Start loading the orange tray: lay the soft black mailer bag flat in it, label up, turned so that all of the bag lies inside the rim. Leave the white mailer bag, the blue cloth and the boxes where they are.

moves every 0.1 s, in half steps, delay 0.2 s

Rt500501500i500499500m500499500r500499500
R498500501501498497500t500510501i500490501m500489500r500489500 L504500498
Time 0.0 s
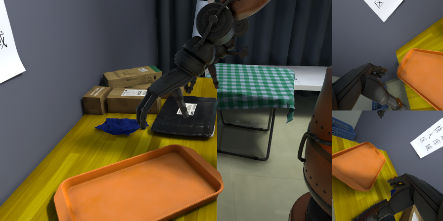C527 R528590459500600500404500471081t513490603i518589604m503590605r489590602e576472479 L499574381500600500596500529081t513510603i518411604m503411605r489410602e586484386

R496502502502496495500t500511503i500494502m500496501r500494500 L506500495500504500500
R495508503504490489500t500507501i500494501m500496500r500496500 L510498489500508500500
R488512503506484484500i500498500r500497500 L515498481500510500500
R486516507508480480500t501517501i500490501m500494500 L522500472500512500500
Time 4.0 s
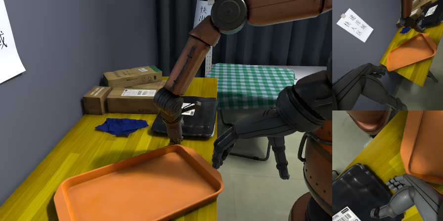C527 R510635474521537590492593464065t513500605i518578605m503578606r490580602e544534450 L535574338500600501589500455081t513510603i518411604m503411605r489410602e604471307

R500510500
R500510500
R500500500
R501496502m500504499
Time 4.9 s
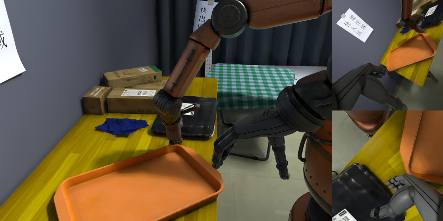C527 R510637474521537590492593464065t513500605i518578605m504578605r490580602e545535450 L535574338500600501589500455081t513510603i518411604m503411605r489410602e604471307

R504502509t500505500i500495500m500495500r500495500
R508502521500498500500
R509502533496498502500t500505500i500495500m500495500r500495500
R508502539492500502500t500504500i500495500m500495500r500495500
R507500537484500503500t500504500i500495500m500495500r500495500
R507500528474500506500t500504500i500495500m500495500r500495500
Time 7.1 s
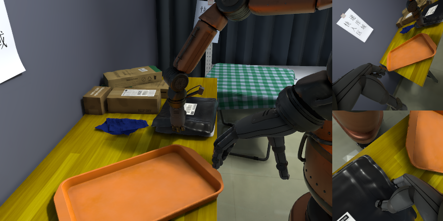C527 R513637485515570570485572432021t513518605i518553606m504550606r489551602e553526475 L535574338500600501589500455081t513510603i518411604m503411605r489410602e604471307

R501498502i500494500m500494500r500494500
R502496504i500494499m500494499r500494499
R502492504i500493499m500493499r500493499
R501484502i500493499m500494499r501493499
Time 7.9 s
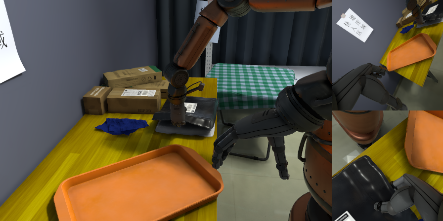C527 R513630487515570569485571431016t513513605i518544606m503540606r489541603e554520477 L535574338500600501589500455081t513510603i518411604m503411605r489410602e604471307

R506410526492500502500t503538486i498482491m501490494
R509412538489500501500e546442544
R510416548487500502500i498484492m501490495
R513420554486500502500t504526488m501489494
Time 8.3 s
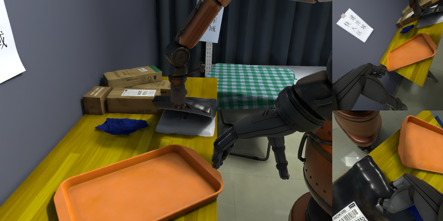C527 R514613491514574566484568428000t512528603i517539604m504540605r490540603e561505484 L535574338500600501589500455081t513510603i518411604m503411605r489410602e604471307

R513422558486500502500t504527488i498485492
R514428562487502502500i498485492
R515434568487502504500
R515440573484500503500t503527487
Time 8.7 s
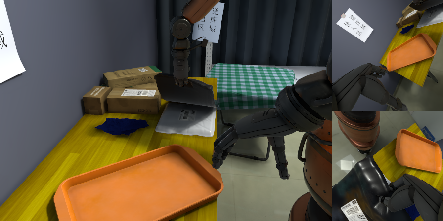C527 R517594505513581557483558421000t513529603i518538604m503539605r490540603e573496493 L535574338500600501589500455081t513510603i518411604m503411605r489410602e604471307

R516446570486500502500i498484491
R513458558488500503500
R510470544492500502500
R507482528496500500500i498484491
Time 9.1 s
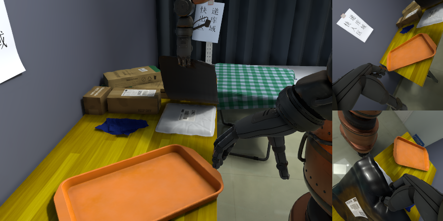C527 R520583519510587548481549415000t512530603i517538604m503539606r490540603e581495499 L535574338500600501589500455081t513510603i518411604m503411605r489410602e604471307

R502490514
hold
hold
hold
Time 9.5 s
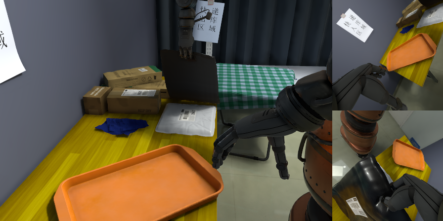C527 R521581523510588546481547414000t511530603i518538604m503541606r490540603e582496500 L535574338500600501589500455081t513510603i518411604m503411605r489410602e604471307

hold
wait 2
Rr500497499
hold
hold
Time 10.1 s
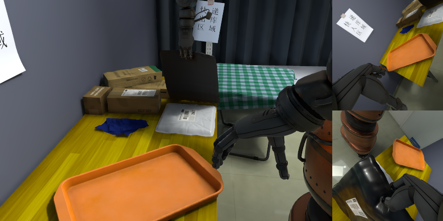C527 R521581523510588546481547414000t510530603i518538604m503541607r489541603e582496500 L535574338500600500589500455081t513510603i518411604m503411605r489410602e604471307

hold
hold
Rt504529486
hold
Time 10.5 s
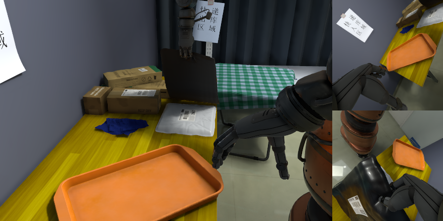C527 R521581523510588546481547414000t513528604i518540605m503538605r489538602e582496500 L535574338500600500589500455081t513510603i518411604m503411605r489410602e604471307

Rt503528487
hold
hold
hold
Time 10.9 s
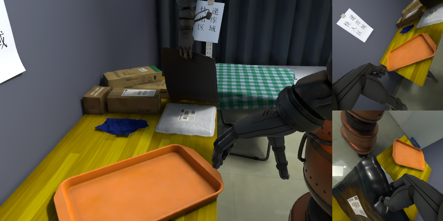C527 R521581523510588546481547414000t512529604i518539604m503539606r489539602e582496500 L535574338500600501589500455081t513510603i518411604m503411605r489410602e604471307

hold
hold
hold
hold
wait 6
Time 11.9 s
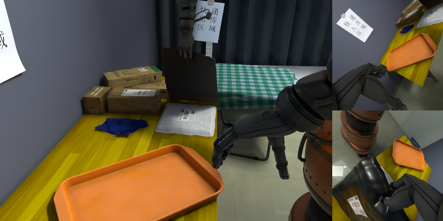C527 R521581523510588546481547414000t513528604i518539604m503539606r489538602e582496500 L535574338500600501589500455081t513510603i518411604m503411605r489410602e604471307

hold
hold
Rt500529486
hold
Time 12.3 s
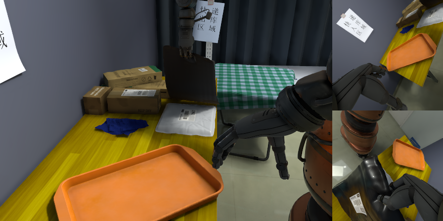C527 R521581523510588546481547414000t517529604i518540605m504536604r489538602e582496499 L535574338500600500589500455081t513510603i518411604m503411605r489410602e604471307

Ri497481490
hold
Rt505529486
hold
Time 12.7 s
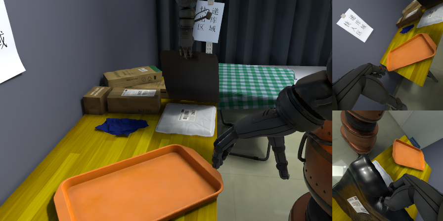C527 R521581523510588546481547414000t511529604i518537604m503539606r489539603e582496500 L535574338500600500589500455081t513510603i518411604m503411605r489410602e604471307

hold
Rt504529486
hold
Rt504531485
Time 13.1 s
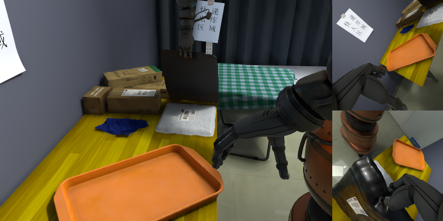C527 R521581523510588546481547414000t512528604i518537604m503538605r489538602e582496500 L535574338500600500589500455081t513510603i518411604m503411605r489410602e604471307

Ri497484491
hold
hold
hold
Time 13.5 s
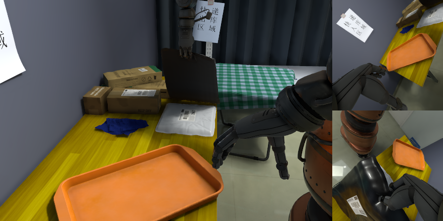C527 R521581523510588546481547414000t513530604i518538604m504536604r489539603e582496500 L535574338500600500589500455081t513510603i518411604m503411605r489410602e604471307

Rt502528486
hold
hold
hold
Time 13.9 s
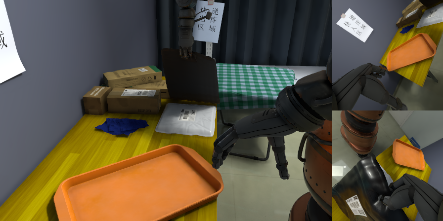C527 R521581523510588546481547414000t511530604i518538604m503539606r489538602e582496500 L535574338500600500589500455081t513510603i518411604m503411605r489410602e604471307

hold
Rt507527487r502494497
hold
hold
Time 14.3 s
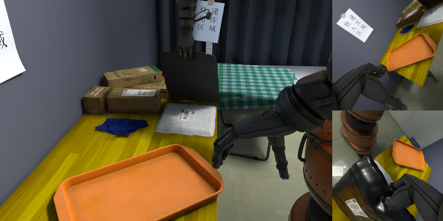C527 R521581523510588546481547414000t508531603i518538604m503541607r489541603e582496500 L535574338500600500589500455081t513510603i518411604m503411605r489410602e604471307

hold
hold
hold
R503492512498502501500
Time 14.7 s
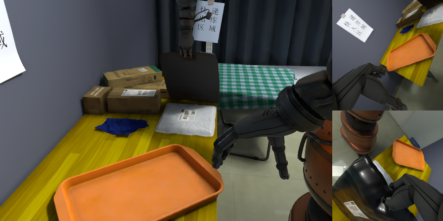C527 R521581523510588546481547414000t507531603i518537604m503542607r489540603e582496500 L535574338500600500589500455081t513510603i518411604m503411605r489410602e604471307

R506486526496502502500
R509478542494502501500
R511470550492504502500
R508452545490510503500
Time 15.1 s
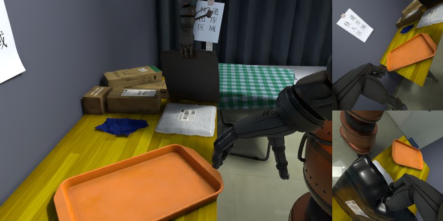C527 R523577530510590542479543412000t506532603i518537604m503542607r489540603e583498501 L535574338500600501589500455081t513510603i518411604m503411605r489410602e604471307

R504436531488514503500
R496430502490518503500
R489430472494522501500
R484436452496528502500t507529486
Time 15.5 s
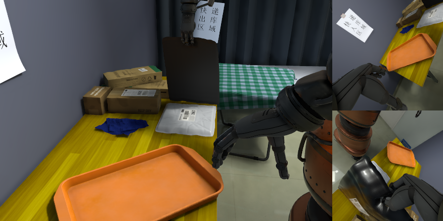C527 R523564533512594533468535412000t510529604i518538604m503541606r490539603e584498501 L535574338500600500589500455081t513510603i518411604m503411605r489410602e604471307

R482448444498532501500
R478462442500536500500e513454485
R476472436500538500500e510458484
R477480438500538500500e506460480
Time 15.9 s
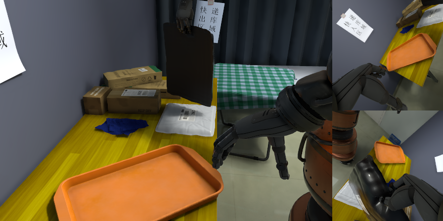C527 R519555521519594528446534423000t511529604i518538604m503540606r490538602e586487498 L535574338500600500589500455081t513510603i518411604m503411605r489410602e604471307

R478486440500538500500e499462476
R479490443500538500500e497466475
R481492447500538500500
R481494451500538500500
